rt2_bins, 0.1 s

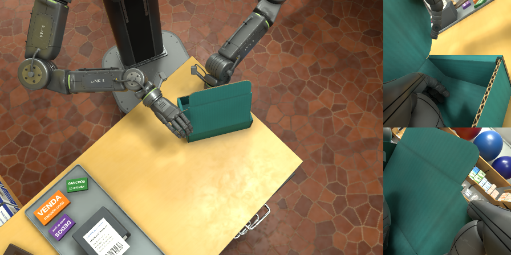R 573 -65 121, 59 23 -77, 73 26 63, 49, tips 13 8 105, 18 70 105, 3 70 105, -11 70 102, -23 72 91. L 525 24 17, -4 -6 -100, -77 64 -1, 57, tips 13 -5 104, 18 -74 105, 3 -74 105, -11 -75 102, -23 -76 91. Base. Camera 941 -220 1184, -31 16 -94, 42 91 1

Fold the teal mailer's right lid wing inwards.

0 122 125 128 125 133 127 100 128 128 128 127 127 128 128 128 128 128 128 128 128 128 128 128 128 128 128 128 128 75 128 128 128 128 128 128 128 128 128 128 128 128 128 128 128 128 128 128
